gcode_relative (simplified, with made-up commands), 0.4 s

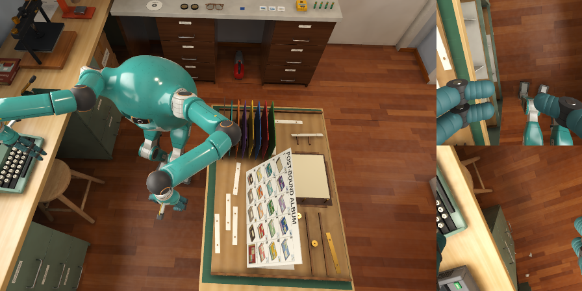R 513 -243 1115, 0 0 -100, 0 100 0, 126, tips 0 -75 146, 12 74 147, -12 74 147. L 514 338 1023, 0 0 -100, 12 -99 0, 35, tips 0 31 131, 12 -21 131, -12 -21 131. Base. Camera 725 592 2002, -45 -15 -88, -31 95 0

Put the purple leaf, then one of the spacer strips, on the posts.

T2 G91 G1 X2.2 Y30.6 Z-27.1 A-0.1 B0.0 C1.9 S24.2
T2 M100 (thumb) 0.0 -6.9 -0.3
T2 M100 (index) 0.0 1.3 -0.1
T2 M100 (middle) 0.0 1.3 -0.1
